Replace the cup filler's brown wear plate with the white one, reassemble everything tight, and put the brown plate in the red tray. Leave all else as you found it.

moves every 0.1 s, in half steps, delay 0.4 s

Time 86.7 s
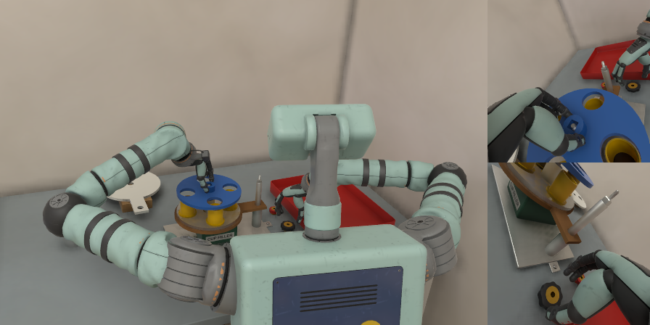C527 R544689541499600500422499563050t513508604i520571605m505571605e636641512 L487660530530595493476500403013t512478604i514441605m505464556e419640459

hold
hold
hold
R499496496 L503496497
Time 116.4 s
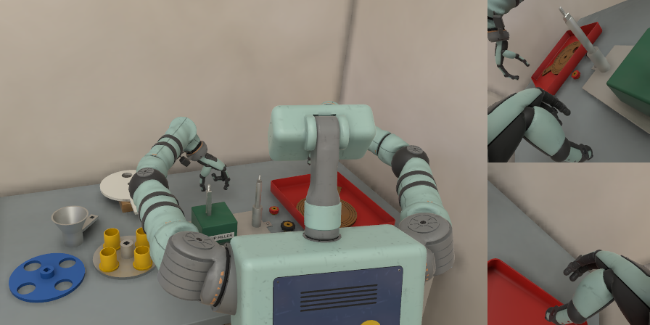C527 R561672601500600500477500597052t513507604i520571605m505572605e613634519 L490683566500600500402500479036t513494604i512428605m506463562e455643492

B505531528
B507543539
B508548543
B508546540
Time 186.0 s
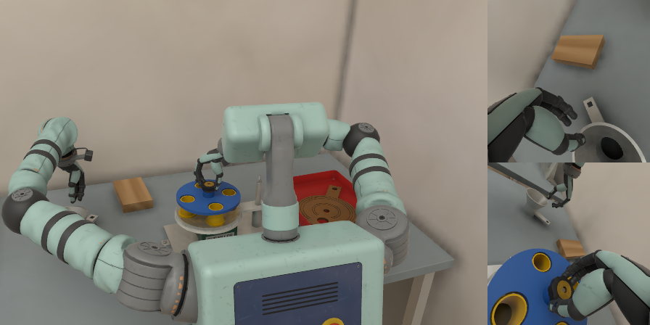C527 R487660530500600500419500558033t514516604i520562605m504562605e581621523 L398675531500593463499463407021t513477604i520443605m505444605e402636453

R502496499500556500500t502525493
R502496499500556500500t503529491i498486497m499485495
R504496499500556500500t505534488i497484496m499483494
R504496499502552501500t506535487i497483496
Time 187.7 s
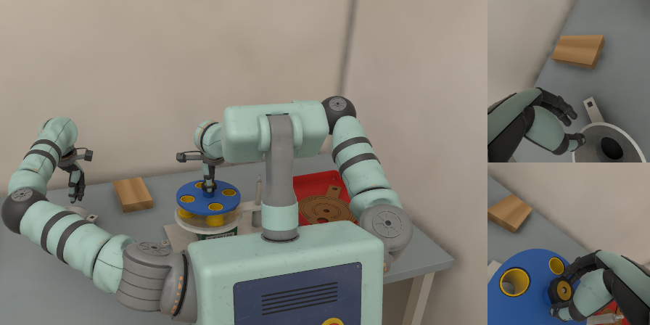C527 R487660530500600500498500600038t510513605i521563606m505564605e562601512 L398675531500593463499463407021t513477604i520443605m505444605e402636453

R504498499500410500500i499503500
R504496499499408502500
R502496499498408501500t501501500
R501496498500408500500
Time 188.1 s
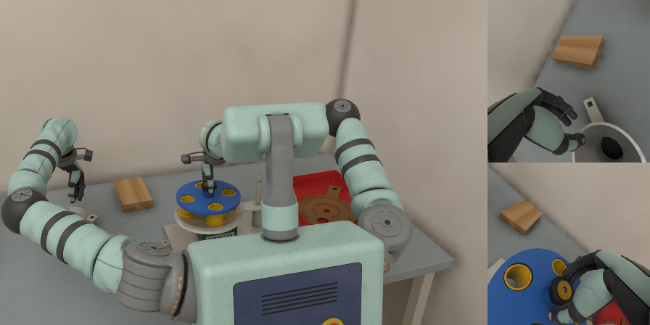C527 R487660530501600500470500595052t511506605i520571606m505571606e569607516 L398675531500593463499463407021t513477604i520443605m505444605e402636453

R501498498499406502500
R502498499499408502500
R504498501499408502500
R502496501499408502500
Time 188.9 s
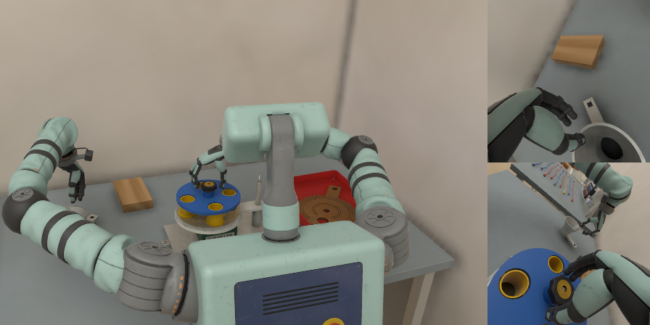C527 R488660530501600500400501496052t512507605i520571606m505572605e582631524 L398675531500593463499463407021t513477604i520443605m505444605e402636453

hold
R505496497t500502500i500498500m500497500
Rt500508500i500493500m500491500
Rt500511500i500489500m500488500
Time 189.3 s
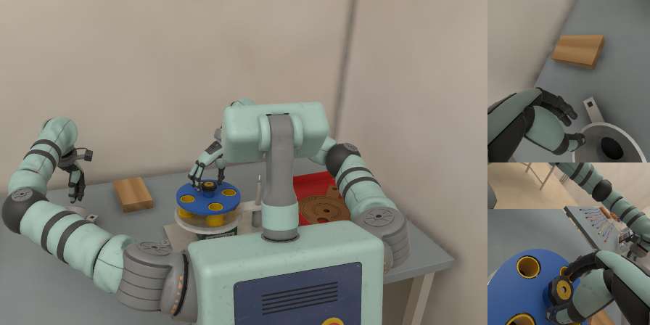C527 R487660530500600499415499448052t512507605i520571606m505572605e573637525 L398675531500593463499463407021t513477604i520443605m505444605e402636453

Rt500511500i500489500m500489500
Rt500504500i500494500m500500499
Rt501517496i499491498m500491497
Rt504536486i498482494m500482492
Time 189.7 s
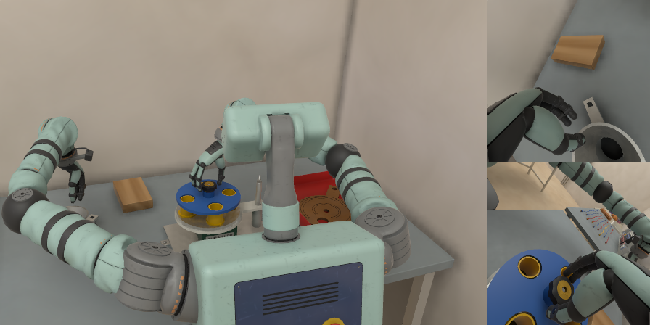C527 R487660530500600499415500448043t513511605i520567606m505566606e573637525 L398675531500593463499463407021t513477604i520443605m505444605e402636453

Rt505540483i498479494m500479492
R502496499502504501500t504535487i498482495m500482493
R503496497502524501500t503534487
R503496497500544500500t503532488i497483495m499483494
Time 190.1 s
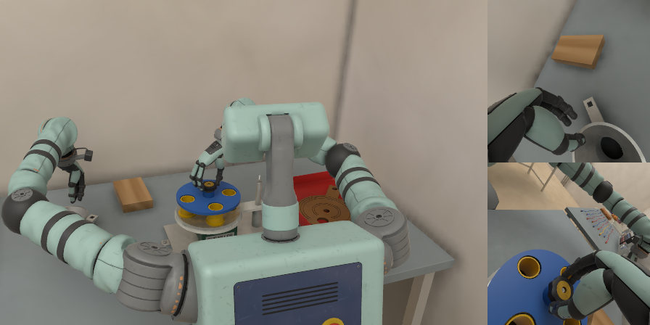C527 R487660530500600499415500448035t513515605i520563606m505563605e573637525 L398675531500593463499463407021t513477604i520443605m505444605e402636453

R502496499500554500500t505531488
R502496501500556500500t508530489i497485496m499484494
R502496501500556500500
R502496501500556500500t511530489
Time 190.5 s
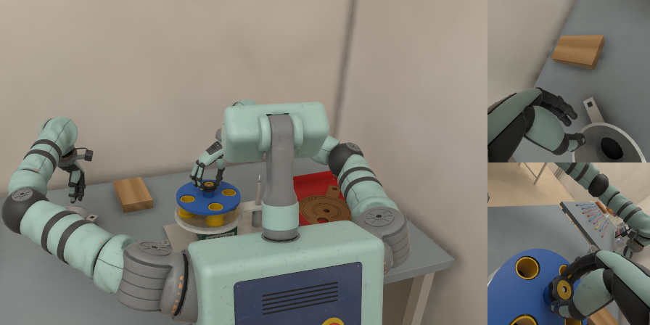C527 R487660530500600500409500459033t510517604i521562605m506563605e575636525 L398675531500593463499463407021t513477604i520443605m505444605e402636453

R504496501500556500500
R502496501500558500500t513529491m498484495
R502496501500558500500
R502494499500554500500t516529491
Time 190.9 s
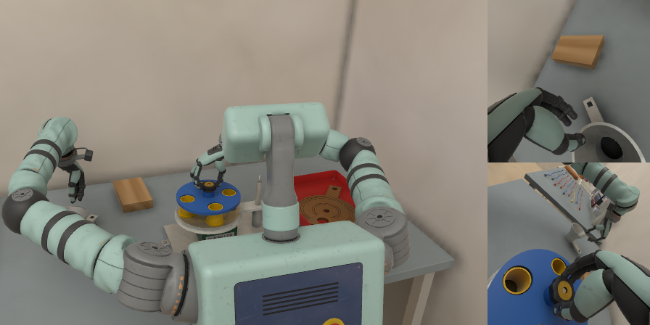C527 R487660530500600500400500498033t507517604i521561605m507563605e581632525 L398675531500593463499463407021t513477604i520443605m505444605e402636453

R504494499502534501500t517527491i497487497m498485495
R504496499502514501500t519525492i496489497m498486495
Rt520524493m498487496
Rt520525492m499486495
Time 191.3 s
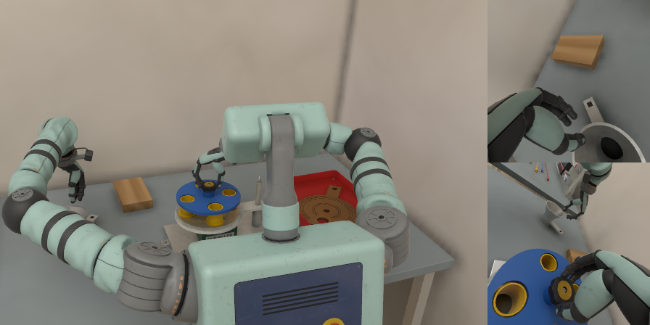C527 R487660530500600500409500543032t504517603i522561605m506563605e582623523 L398675531500593463499463407021t513477604i520443605m505444605e402636453

Rt514520495i497490498m500490497 L503498497
R501496496t504507499i499496499m500497499 L503510490
Rt499499500i500499500m500501500 L503522484500498500500
Rt499499500i500501500m500502500 L503528482
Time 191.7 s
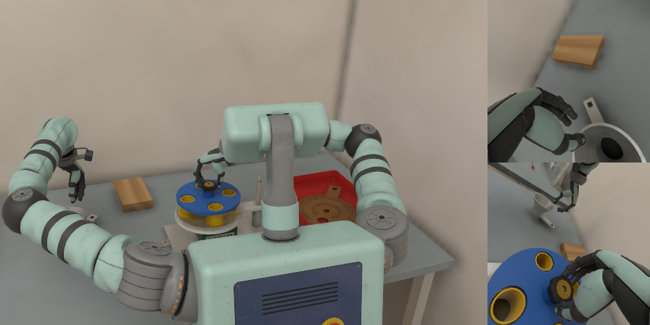C527 R488660531500600500412500547032t507517604i521562605m504561605e583622523 L398675531500593463499463407021t513477604i520443605m505444605e402636453

Rt500498500i500501500m500503500 L503528484
R503496497t501498500i500502500m500503500 L502526486
Rt502493500i500505500m500506500 L504522489
Rt505490500i499509500m501508500 L503514490
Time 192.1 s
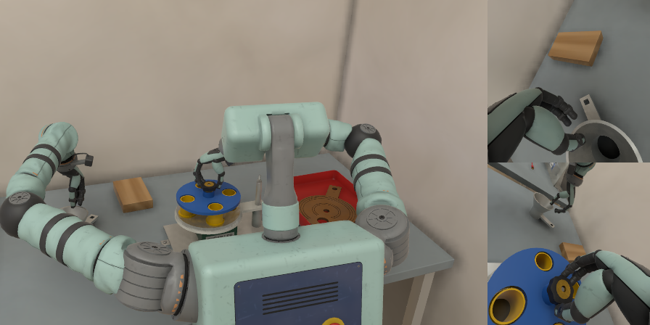C527 R487660530500600500412500547034t505516603i522563605m504563605e583622523 L398679529500593463500463407021t513477604i520443605m505444605e401637451

Rt506493501i499507500m501506500 L502508492
Rt505497501i499503500m501502500
Rt504500501
Rt502501500i499499500 L502496499t500498500i500502500m500502500
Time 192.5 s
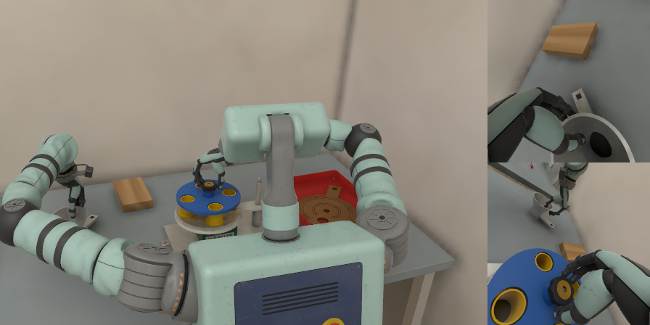C527 R487660530500600500412500548043t506511603i522567605m504567605e582622523 L398685526500593463500463407021t513477604i520443605m505444605e399639448

Lt500495500i500504500m500505500
Rt501501500 Li500504500
Lt500496500i500504500m500505500
Lt500496500i500504500m500505500
Li500505500m500505500
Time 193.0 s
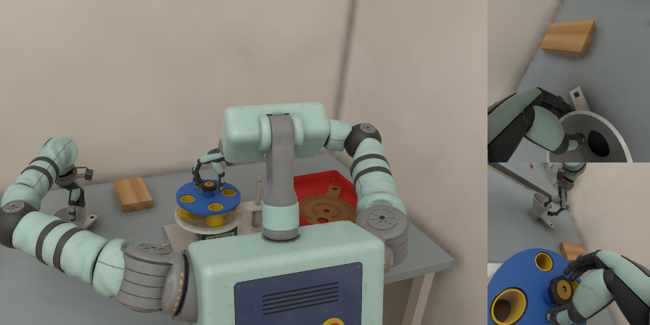C527 R487660530500600500412500548052t512507604i521572605m506571605e582622523 L398686526500593463500463407021t513477604i520443605m505444605e399640447

Lt500496500i500505500m500505500
Lt500496500i500505500m500505500
Lt500496500i500505500m500505500
Lt500496500i500505500
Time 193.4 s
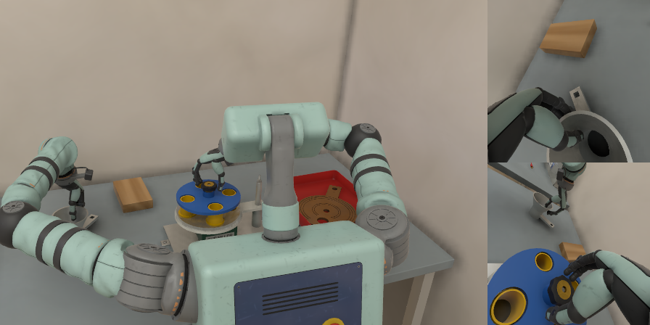C527 R487660530500600500412500548051t513507604i520571605m506571605e582622523 L398686526500593463500463407010t513472604i520448605m505450605e399640447

Lt500494498i499503499m500503498
Lt502479491i498509496m499510494
Lt505467481i496514492m498515490
Lt505465477i496516490m498517488
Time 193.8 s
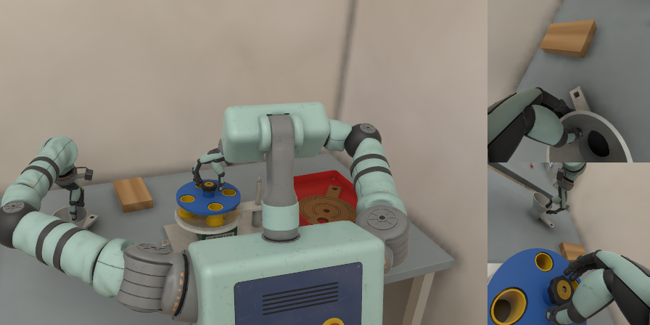C527 R487660530500600500412500548051t513508604i520571605m506571605e582622523 L398686526500593463500463407001t513469605i520454605m505455606e399640447

R502494499 Li495517491m498518488
R502480499 L502492499t505466478
R502466499 L502490499t505467479
R502460499500500500500 L503488497i495519490
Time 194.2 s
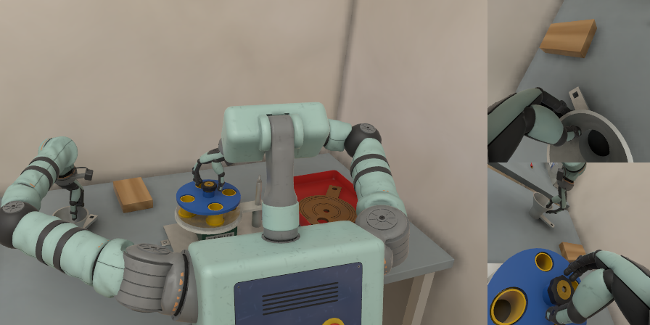C527 R487660530500600500412500548051t513508604i520571605m506571605e582622523 L398686526500593463500463407000t513466604i521456605m505457605e399640447

R503464497 L503486497
R503478497 L502478499
R502490499 L502470499
L502476499
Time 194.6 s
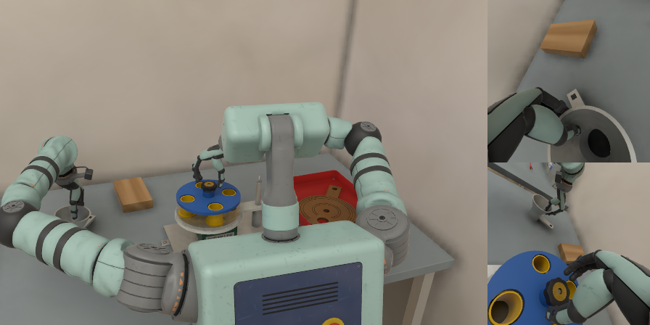C527 R487657530500600500412500548051t513508604i520571605m506571605e582620522 L398686526500593463500463407000t514465603i520455605m506457605e399640447

hold
L503494497
hold
R506494500 L504490499
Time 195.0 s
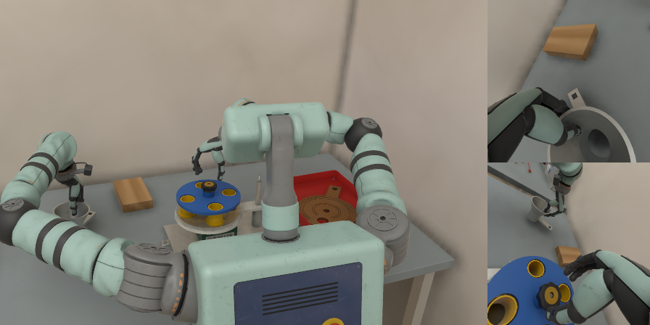C527 R487652530500600500412500548051t513508604i520571605m506571605e582617521 L398682526500593463500463407000t514465603i521456605m506457605e399638447

R519478508 L513470500499506502500
R534464519500498500500 L527448502500512500500
R560470535t500505500i500497500m500498500 L551434505499518498500
R583488550500498500500t500502500 L573430508498522499500e518468529
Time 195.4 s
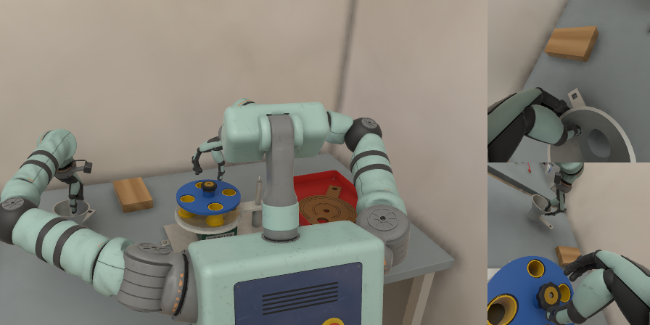C527 R487652530500600500412500548051t513508604i520571605m506571605e582617521 L398681526500593463500463407000t514465603i521456605m506457605e399638447

R591508557500496500500t500506500i500497500m500497500 L587432510500522500500
R591522557t501513498i500493499m500493499 L593438510501522498500
R586532554500498500500t500502500i500499500m500499500 L595444510499524498500
R585542551500498500500 L597448511499524498500
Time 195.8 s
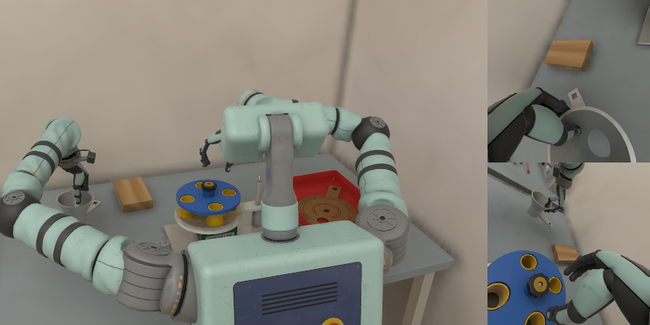C527 R494647535500600500412500547050t513508604i520571605m506571605e588617521 L404672527498593463492463408000t514465603i521456605m506457605e400634449

R580554547500496500500t499494501i500502501m500501501 L599452512501522498500
R572564545t500497500i500499500 L601456510501522498500
R563574540501498498500t500499500i500499500 L601460510499524498500
R553584533501498498500t500501500i500498500m500498500 L601462512499524496500
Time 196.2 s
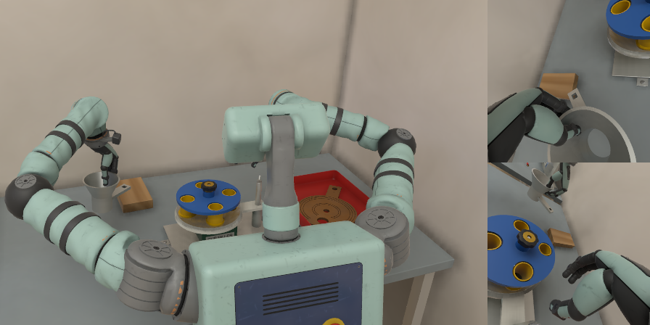C527 R514652548500600500411500545035t513518604i520565605m506566604e604623519 L423659529491593463476462410000t514465603i521456605m506457605e405628455

R539590522500496500500t500505500e519540493 L601464512501522496500
R527590515t500501500i500499500m500499500 L601466510501522498500
R513572504 L604468509501524498500
R504552499 L603472511501524498500
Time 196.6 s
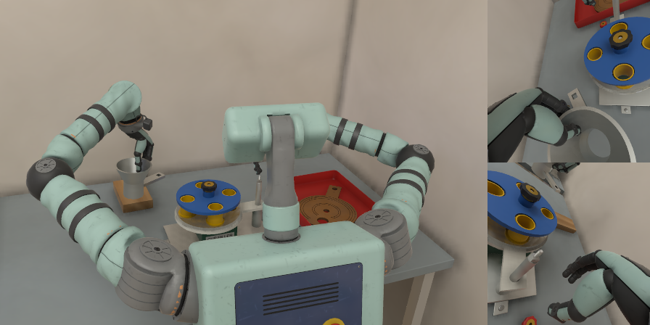C527 R530666558500600500410500543041t513512604i520566605m506567605e616632515 L445650532486593465460463416000t514465603i521456605m506457605e413623464

R499526498 L603474511499522498500
L603478511501522498500
L604482509501524498500
L602490508501524496500
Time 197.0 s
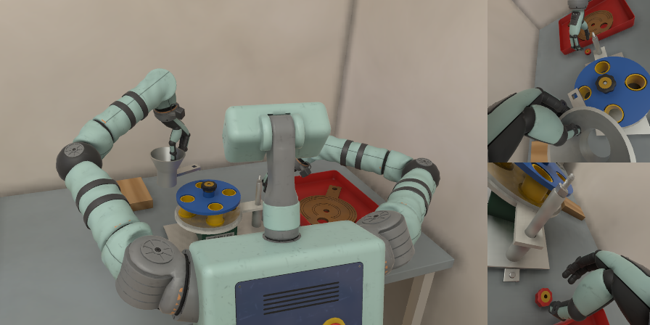C527 R536685562500600499409500541038t513514604i520565605m506565605e619641514 L467643535481593468445463425000t514465603i521456605m506457605e425618474

L596504508501522496500
L582518506501518498500
R499496498 L547530502501512498500
L515532498502506499500
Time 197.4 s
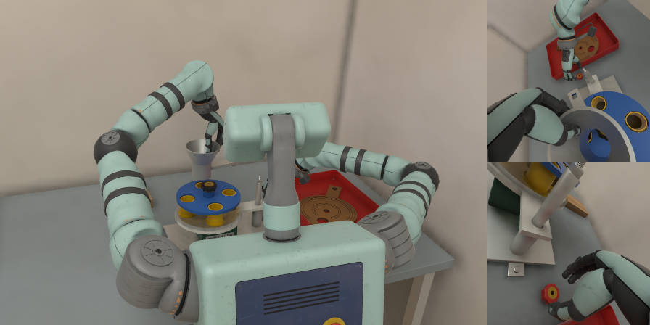C527 R536689562500600499409500541039t513514604i520565605m506565605e619642514 L490639539477593471433464436000t514465603i521456605m506457605e443615482

L499520498
hold
L497496495500500500500
hold
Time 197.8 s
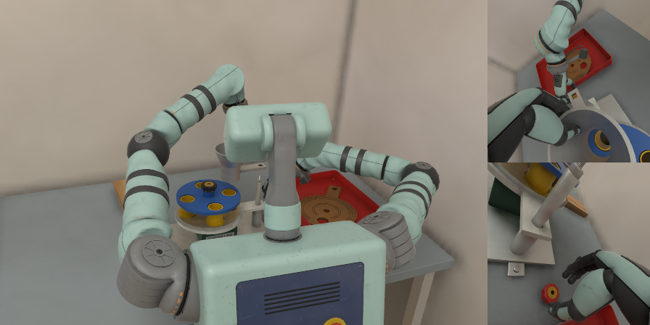C527 R536689562500600500409500541039t513514604i520565605m506565605e619642514 L508643541475593474424464446000t514465603i521456605m506457605e456618487

L499496498
hold
R497496497
R495496496
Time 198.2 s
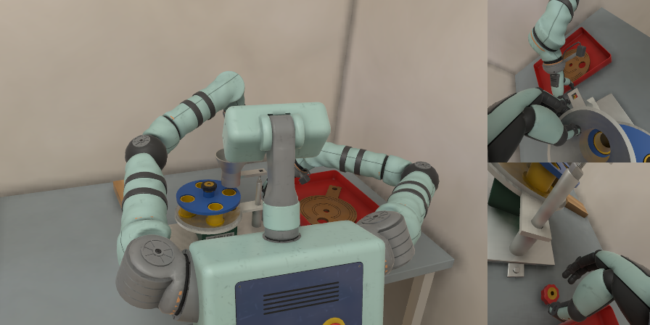C527 R536689562500600500409500541039t513514604i520565605m506565605e619642514 L508646541475594475423465446000t514465603i521456605m506457605e455620487

hold
L499496496
hold
hold
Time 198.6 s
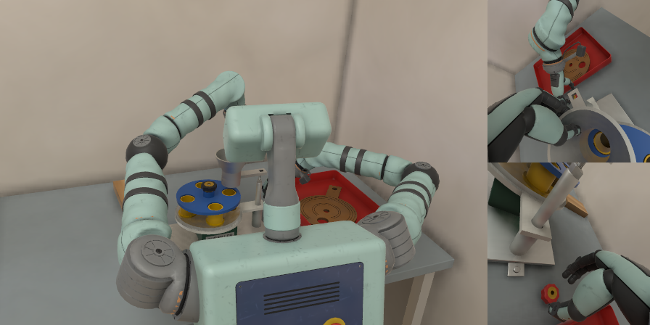C527 R536689562500600500409500541039t513514604i520565605m506565605e619642514 L508646541475594475423465446000t514465603i521456605m506457605e455620487

L495502494
L492508493
L493512496
L497512497
L499506496
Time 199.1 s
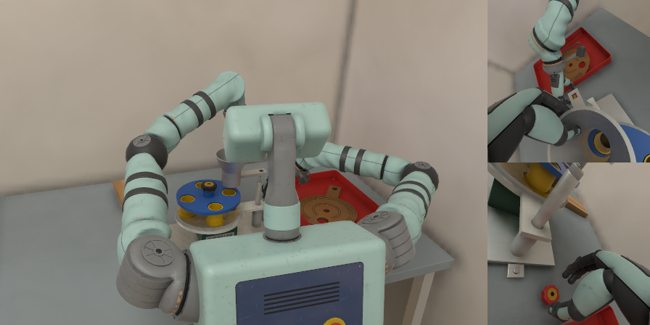C527 R536689562500600500409500541039t513514604i520565605m506565605e619642514 L508647541475594475423465446000t514465603i521456605m506457605e455620487

L499500496
hold
hold
hold
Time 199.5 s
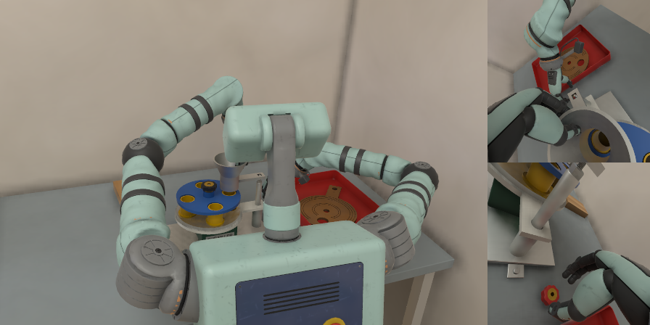C527 R535689562500600500409500541039t513514604i520565605m506565605e619642514 L507650541475594475423465446000t514465603i521456605m506457605e453621487

hold
L497496495
L495496494
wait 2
L501500498
L501504498499500498500
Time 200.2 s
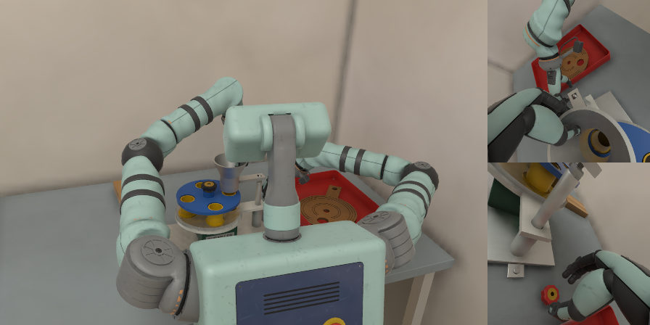C527 R536689562500600500409500541039t513514604i520565605m506565605e619642514 L507650540475594475423465446000t514465603i521456605m506457605e453622487

L501506498
L499506498
L499506496
L499506496
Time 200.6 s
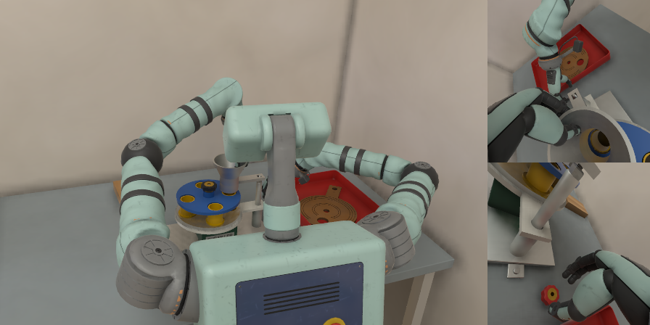C527 R536689562500600500409500541039t513514604i520565605m506565605e619642514 L507651540475594475423465446000t514465603i521456605m506457605e453622487

hold
hold
hold
hold
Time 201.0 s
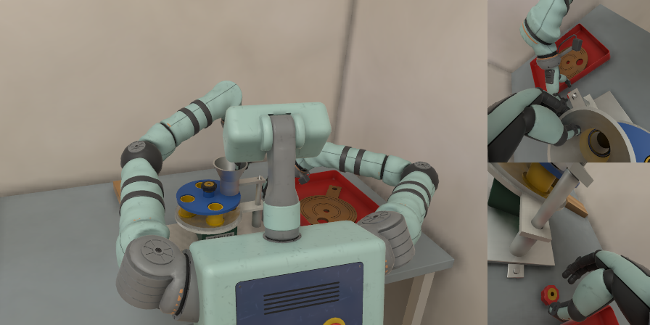C527 R535689562500600500409500541039t513514604i520565605m506565605e619642514 L507653540476594475423466446000t514465603i521456605m506457605e452624488

hold
Lt504468480
hold
hold
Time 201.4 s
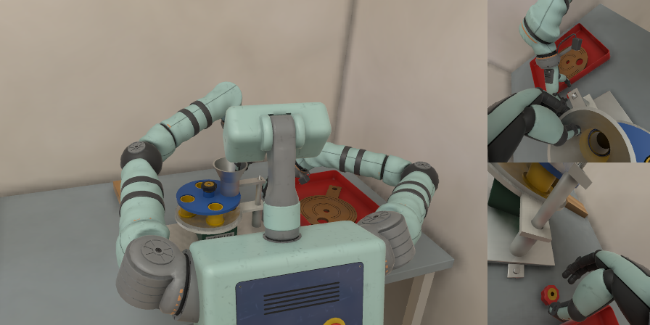C527 R536689562500600500409500541039t513514604i520565605m506565605e619642514 L507653540476594475423466446000t514465603i521456605m506457605e452624488

hold
L499498498501500502500
L499500498
hold
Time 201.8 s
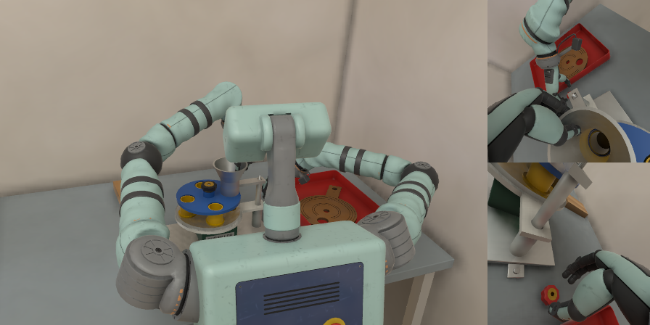C527 R536689562500600500409500541039t513514604i520565605m506565605e619642514 L507653540476594475423466446000t514465604i521456605m506457605e452624488

hold
R496512499 L499502498t502482492i497510496m499510495
R496526499501498498500 Lt500499500i500501500m500501500
R498530499 Lt500501500i500499500m500499500
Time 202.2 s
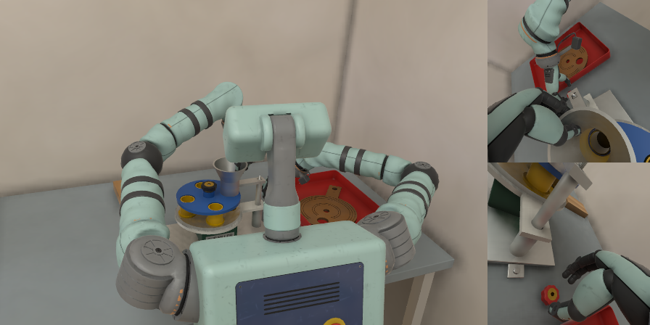C527 R536689562500600500409500541039t513514604i520565605m506565605e619642514 L507653541475594475423465446000t514465604i521456605m506457605e452624488

R499526498502498501500 Li500498500m499498500
R499516498 L497500495t500500499i500497500m500497500
R499508498 Lt500501499i500497500m500497500
R499502498 Lt499508500i500491500m499490500
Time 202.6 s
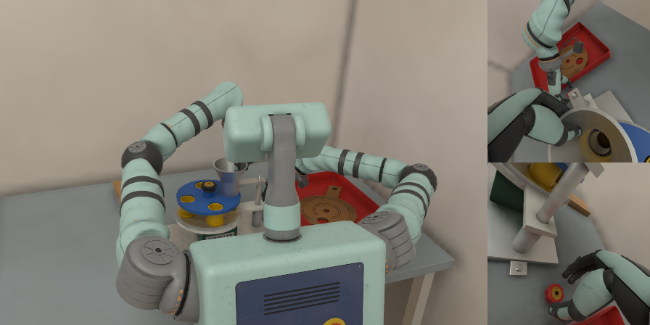C527 R535693562501600500409501541039t513514604i520565605m506565605e618644514 L507653541475594475423465446000t514467604i521456605m507457605e452624488

Lt499512500i499491500m499489500
Lt499509500i499492500
Rt500505500i500495500m500495500 Lt499504500
L499496498
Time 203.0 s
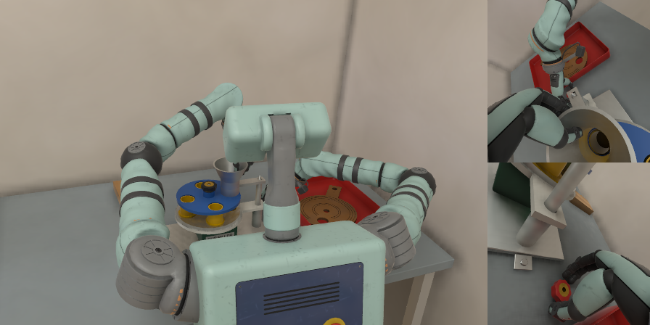C527 R535697562500600500408500540039t513514604i520565605m506565605e618647514 L507654540475593475423465446003t514469604i521453605m507454605e452624488

Ri500495500m500495500
Rt500504500i500495500m500495500
Rt500504500i500495500m500495500
Rt500504500m500496500
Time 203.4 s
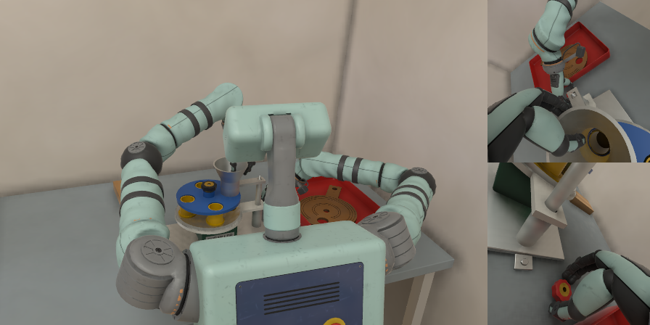C527 R535697562500600500408500540033t513517604i520562605m506562605e618647514 L507654541475593475423465446022t512478604i520444605m506443605e452624488

Rt500503499i500499499m500499499
Rt501510498i499496499m500496498
Rt502517495i499492498m499493497
Rt502518495i499491498m499492497
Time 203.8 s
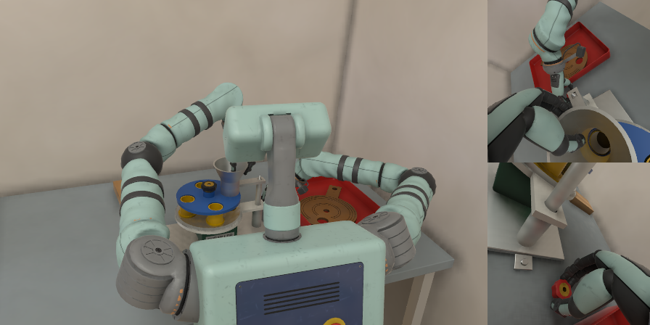C527 R535697562500600500408500540026t513519605i520558605m506557606e618647514 L507654541475593475423465446022t512478604i520443605m506443605e452624488

Rt501518495i499490497m500491497 L501488498
R499492496i499489497m500491497 L504476501
R499490496 L507466504
R499490498t502518495 L509460505
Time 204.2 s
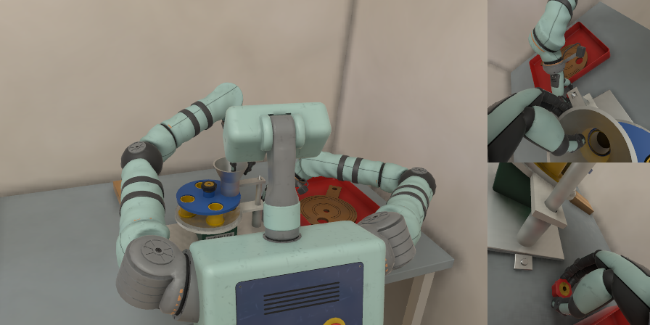C527 R535697562500600500408500540023t513522604i520557605m505557605e618647514 L507654541475593475423465446022t512478604i520443605m506443605e452624488

R499484498 L509460505
R499474498 L507464504
R499474498 L503474503
R499484498
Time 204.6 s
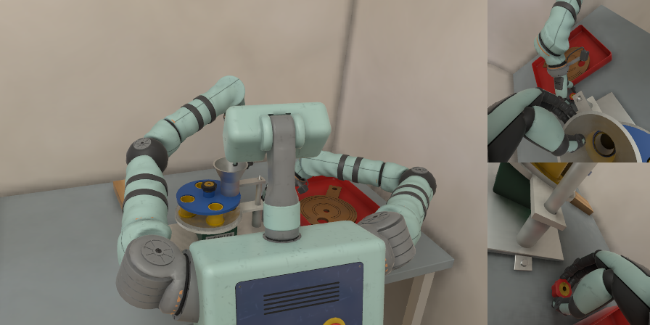C527 R535696562500600500408500540022t512521604i521557605m505556605e618646514 L508649542475593475423465446022t512478604i520443605m506443605e455622488

R499492498 L499494498
hold
hold
R497470495500502500500 L486482485504494499500t500501500i500499500m500499500
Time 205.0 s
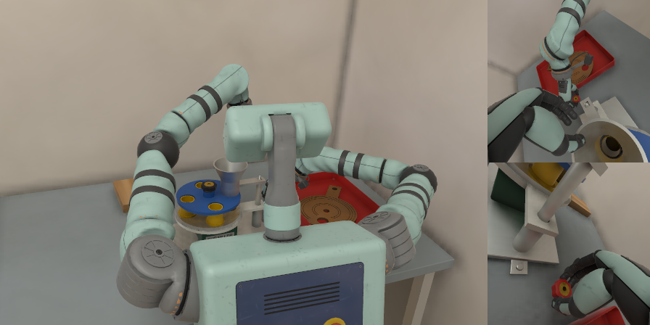C527 R535693562500600500408500540022t512521604i521557605m505556605e618645514 L510642543475593475423465446022t512478604i520443605m506443605e461617487

R496440493498504499500 L470468470507486498500t500503500i500497500m500497500
R488416484498506499500 L448466453509480497500t500504500i500496500m500497500
R482402476498508499500 L431472439509478497500m500497500
R478396470498508499500 L423480430510476495500t500504500i500496500m500496500
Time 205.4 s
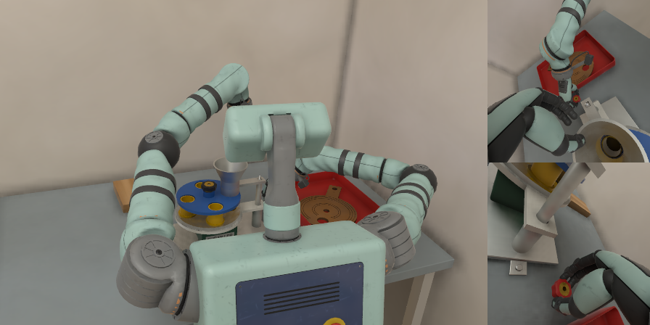C527 R535692562500600500408500540022t512521604i521557605m505556605e618644514 L510642543475594475424465446022t512478604i520443605m506443605e462617487

R473398465498506501500 L423484430510474495500
R469404457498506501500 L423486430508474494500t500505500i500496500m500495500
R467410452498508499500 L423488430508474494500t501503500m500498500
R460424446498508499500 L421492430510474495500t501505500i500495500m500495500
